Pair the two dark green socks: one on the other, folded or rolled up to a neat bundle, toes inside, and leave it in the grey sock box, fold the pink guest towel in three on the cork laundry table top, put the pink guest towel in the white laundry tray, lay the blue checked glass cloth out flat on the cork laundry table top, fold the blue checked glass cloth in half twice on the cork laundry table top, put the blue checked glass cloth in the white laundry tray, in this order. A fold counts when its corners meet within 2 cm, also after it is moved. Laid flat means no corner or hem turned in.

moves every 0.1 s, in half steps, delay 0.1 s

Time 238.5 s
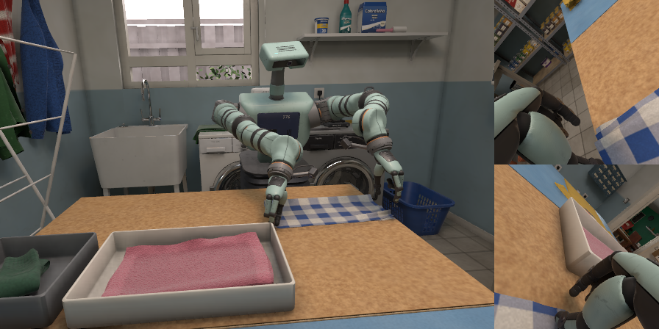C515 R515581418490597480458478412011t513523604i513558605m505536562e499536516 L590571434500600501465499594030t513490604i513431605m506464563e613517524

R493502515
R496500512t497494501
Rt497493501
R497496510t497493501
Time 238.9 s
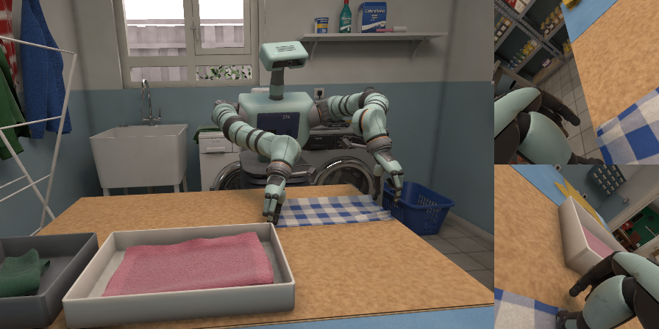C515 R515581419490597480458478412011t512524604i513558605m505536562e491537514 L590571434500600501465499594030t513490604i513431605m506464563e613517524

R496490508t498492501
R496484508
R497476510
R497466510t502502500
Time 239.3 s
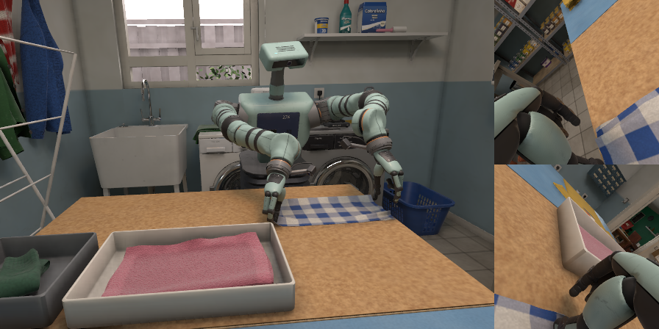C515 R514579419490597480458478412018t510517605i513558605m505536562e490536514 L590571434500600501465499594030t513490604i513431605m506464563e613517524

R498460513t502504500
R496456518
R497460520
R497474516
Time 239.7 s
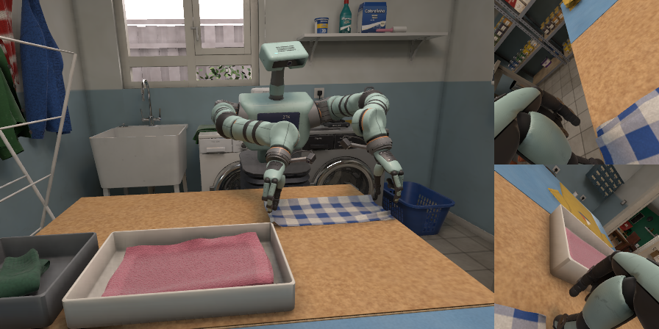C515 R514571421490597480458477412015t512520605i513558605m505536562e486532513 L590571434500600501465499594030t513490604i513431605m506464563e613517524

hold
hold
hold
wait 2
R498498507
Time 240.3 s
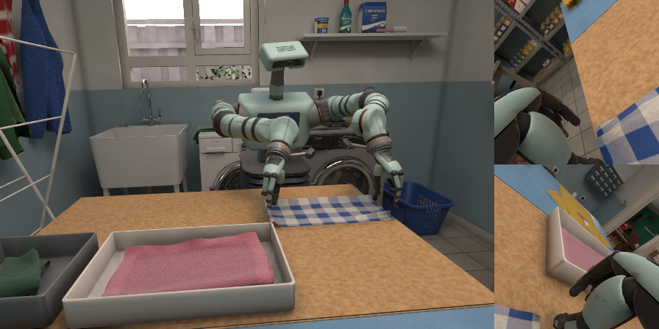C515 R514569422490597480458478412014t512521605i513558605m505536562e483531513 L590571434500600501465499594030t513490604i513431605m506464563e613517524

hold
hold
hold
R505496515500492500500t501496500i500504500 L500496511498508501500t500494500i500505500
R515494529503484501500e477496500 L498494518496514501500
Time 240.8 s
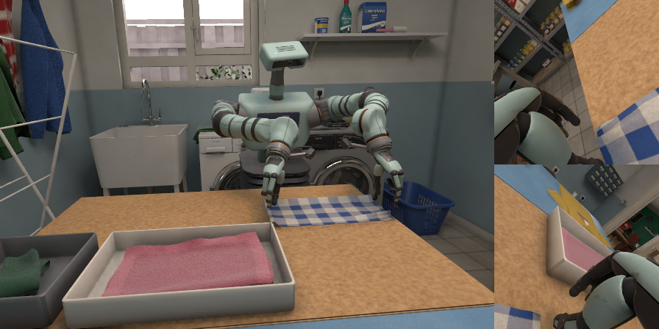C515 R514569422490597480458478412014t512521605i513558605m505536562e483531513 L590571434500600501465499594030t513490604i513431605m506464563e613517524

R523492539506476504500 L496492525495520504500i500505500
R528492547508470505500 L496492529493526505500t500496500i500505500
R532494552508468505500 L496494531491528505500t500496500e545492520
R533494550508468505500 L496494531492528507500t500500501i500500501e544494520
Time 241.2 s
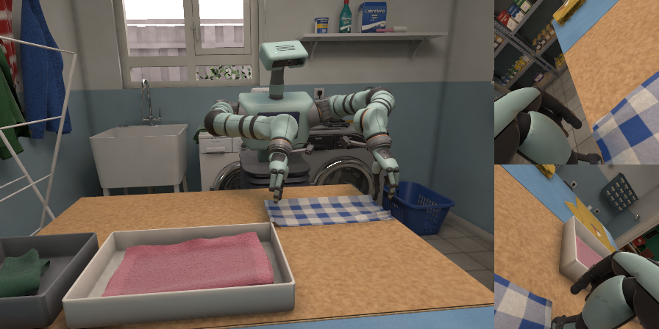C515 R519568430491598482475480405020t513517605i513562605m505536562e475530513 L589570438498600497480503598021t513484604i513437605m506464563e622515528

R533494550510466505500 L495492532494530506500t501492499i501508499m500500499e544504522
R534492552510466505500 L496492531493530505500t500499500i500502500m499500500
R534490552508466505500 L496492531493528505500t501490498i501509498m500500499
R534490552508466505500 L496492531491528505500t499502500i499498500m500500501
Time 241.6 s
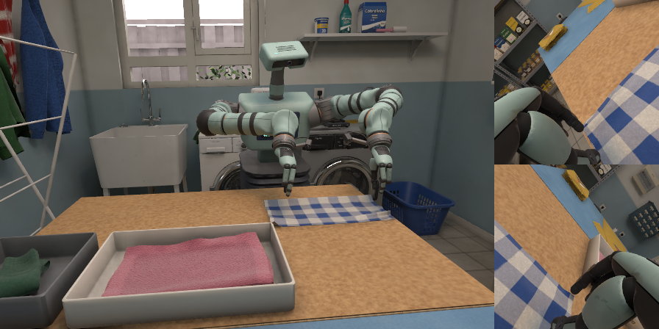C515 R527568441491599486500486401020t513517605i513562605m505536562e469530514 L588570444493599492502509600013t513479604i513443605m505464562e633514533

R533492550510466505500 L496492531492530507500
R533494550510466505500 L496492531494530506500i499496501
R535492549508466505500 L496494531493528505500
R535492549508466505500 L494494530493528505500
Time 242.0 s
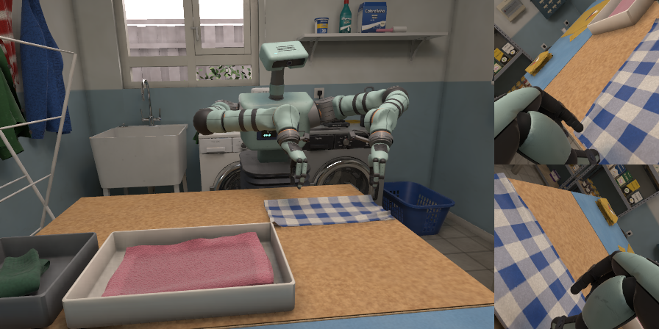C515 R535567452490599489527492404020t513517605i513562605m505536562e466529514 L588568451486598488524515596015t513480604i513441605m505464563e641515539

R533492550510468505500e506494500 L494494530493530505500m500500499
R533492550510468505500e508492499 L496494531493530505500
R533492550508466505500 L496492531494528506500
R534494552508466505500 L494492530494528506500
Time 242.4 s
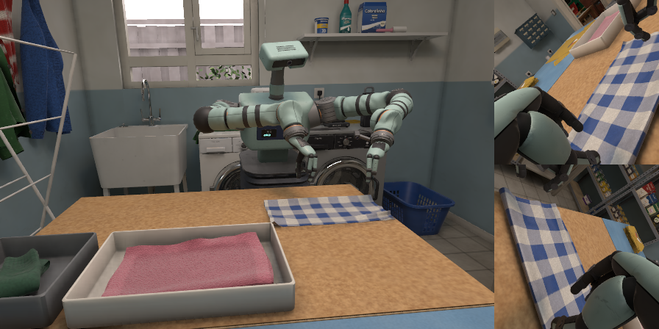C515 R542565462487599493550500414020t513517605i513562605m505536562e467527514 L587567457480597486543522587016t512481604i513441605m505464562e647518544

R534494552508466505500 L494492530491530505500
R533492550508466505500 L496492529491530505500
R533492550510468505500 L496492529493530505500
R533492550510468505500 L494494530493530505500
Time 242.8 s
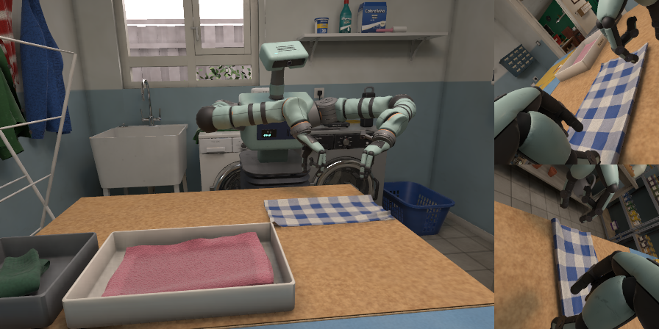C515 R550565473484599495571508430020t513517605i513562605m505536562e470527514 L586566463473595485560529574016t512481604i513441605m505464562e652524548

R531492550508466505500 L494494530491530505500
R531494550508466505500 L494492530491528505500
R533494550508466505500 L494492530491528505500
R533492550508468505500 L496492529493530505500
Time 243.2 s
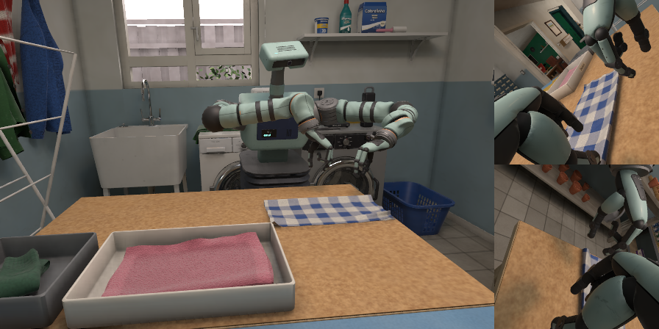C515 R558564484481598497586515451020t513517605i513562605m505536562e475527513 L585565469466593486574535557016t512481604i513441605m505464562e654530550

R533492550508468505500 L495494527493530505500
R533492550508466505500 L493494528491530505500
R534494552510466505500 L494492530491530505500
R531494550508468505500 L494492530493528505500e492534495
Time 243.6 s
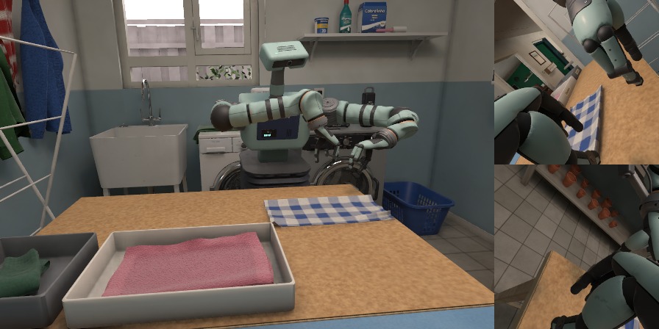C515 R566563495477597498595522476020t513517605i513562605m505536562e482527513 L584564475459591489583542537016t512481604i513441605m505464562e655536551

R530492549508468504500 L495494527495528504500e487540492
R530492547508470504500 L494494525493526505500e486538490
R524494538506476504500 L495494521494522502500e488528491
R516496526505482502500 L497496516496516501500e488520491
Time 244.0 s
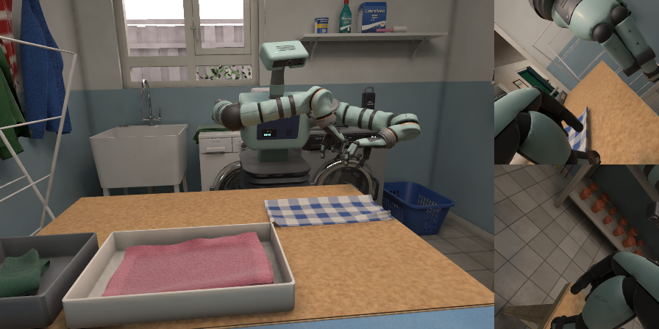C515 R573562505474596498596526501020t513517605i513562605m505536562e491526514 L583563481454589493587546516016t512481604i513441605m505464562e654543551

R505496515503490501500 L496496508
hold
hold
R498496501
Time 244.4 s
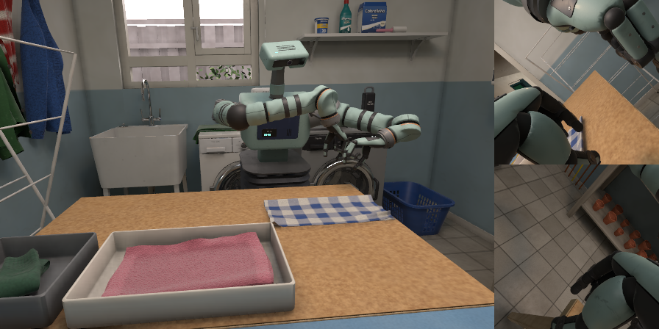C515 R576562509472596498595528511020t513517605i513562605m505536562e495526515 L583563483453588495588547509016t512481604i513441605m505464562e653545551

hold
hold
R498496501 L497496503
R496496499
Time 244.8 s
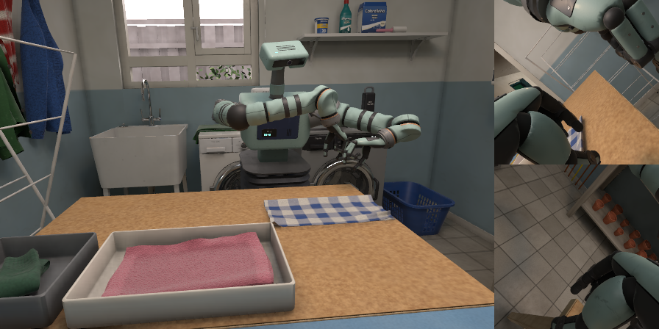C515 R576562509472596498596528510020t513517605i513562605m505536562e495526515 L583563483453588495588547509016t512481604i513441605m505464562e653545551

hold
hold
hold
B503501500
B511502500
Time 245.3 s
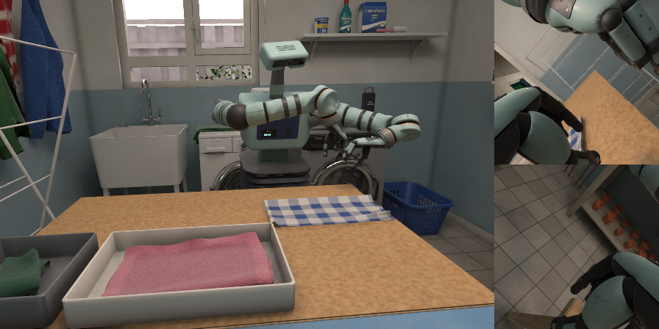C515 R575562508472596498596528510020t513517605i513562605m505536562e495526515 L583563483453588495588547509016t512481604i513441605m505464562e653545551

B522504500
B533506500
B542508500
L499500496 B549509500
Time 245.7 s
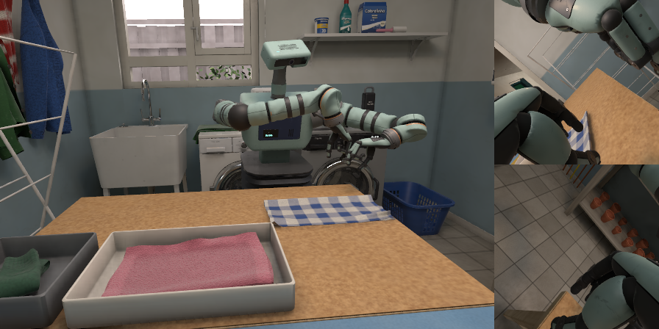C515 R578561500472596497596528510020t513517605i513562605m505536562e497527506 L585563475453588495588547509016t512481604i513441605m505464562e655545542

B552510500
B553510500
B551510500
B547509500
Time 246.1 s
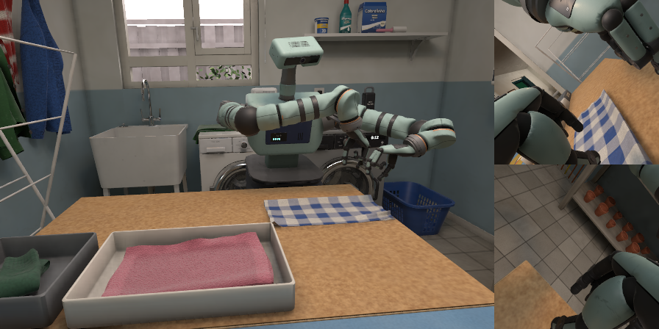C515 R584562477472596498596528510020t513517605i513562605m505536562e503526484 L591563451453588495588547509016t512481604i513441605m505464562e661545519

B540508500
B531506500
B520504500
B509501500
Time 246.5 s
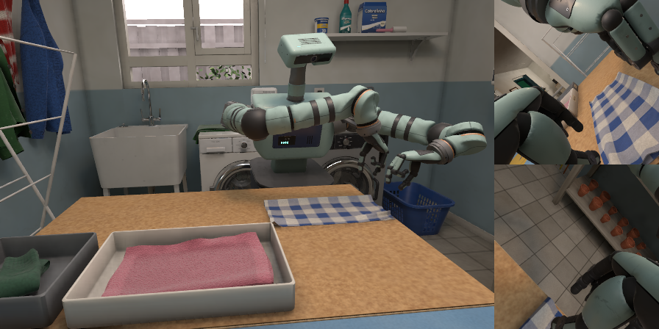C515 R589562459472596498596528510020t513517605i513562605m505536562e507526466 L596564433453588495588547509016t512481604i513441605m505464562e666545502

hold
hold
hold
hold
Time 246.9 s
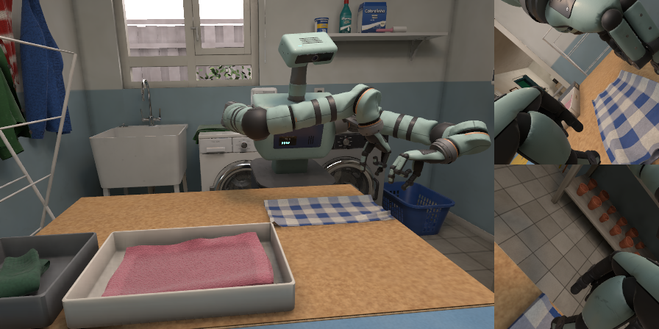C515 R589561458473596497596528510020t513517605i513562605m505536562e508526464 L596562433453588495588547509016t512481604i513441605m505464562e666545500

hold
hold
hold
R498518505t500501500i500499500
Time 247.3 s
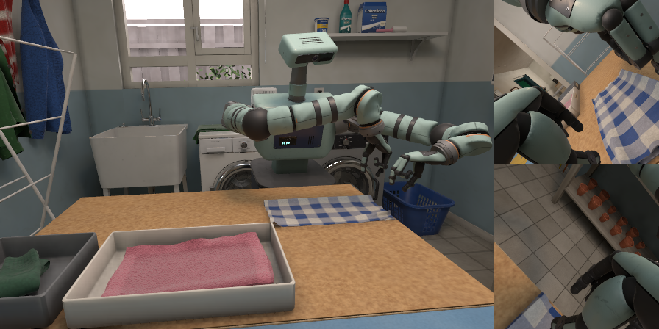C515 R589562457472596498596528510020t513517605i513562605m505536562e508526464 L596563432453588495588547509016t512481604i513441605m505464562e666545500

R501542504500502500500
R503558501500504500500
R503566503499504498500 L498498501
R499562504
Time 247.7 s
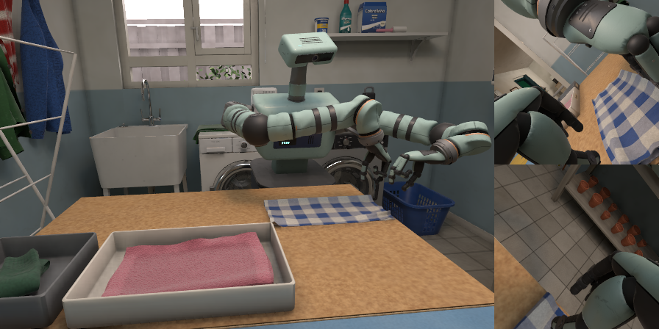C515 R589570458472596498596528509019t513517605i513561605m505536562e508532464 L596563432453588495588547509016t512481604i513441605m505464562e666545500

R497550503
R499536503
R499522503
R499508503
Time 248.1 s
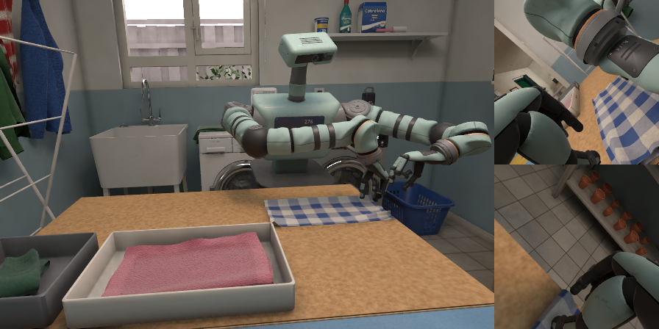C515 R590582458473596498596527508019t513517605i513561605m505536562e508540465 L596563432453588495588547509016t512481604i513441605m505464562e666545500

hold
Rt500500499
Rt500501499
Rt500504500i500497500
R501496502t500505500i500495500
R503496503
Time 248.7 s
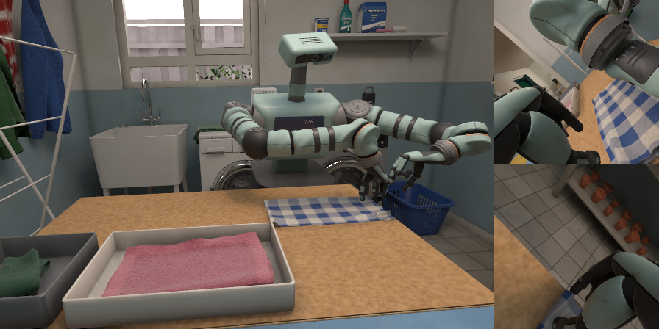C515 R590584458473596498596527508019t513517604i513561605m505536562e508540465 L596563432453588495588547509016t512481604i513441605m505464562e666545500

R505496502t500506500i499495500
R505496502t500506500i499495500
R505496502t500506500i500495500
R505496502t500507500i501494500
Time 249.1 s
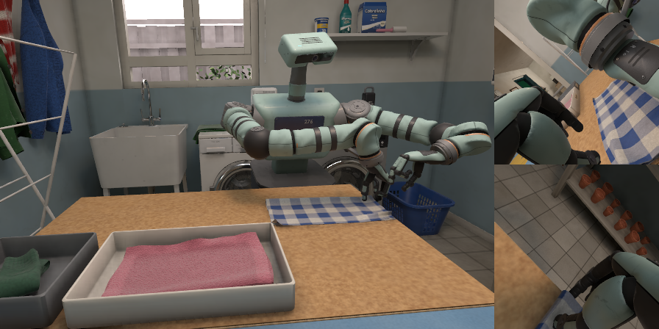C515 R591583458473596498596527508013t512520605i513555606m505536562e509540465 L596563432453588495588547509016t512481604i513441605m505464562e666545500

Rt501508499i501494500
R503496501t500508499i500494500
R505496502t500504499i500494500
R505496502i501494499
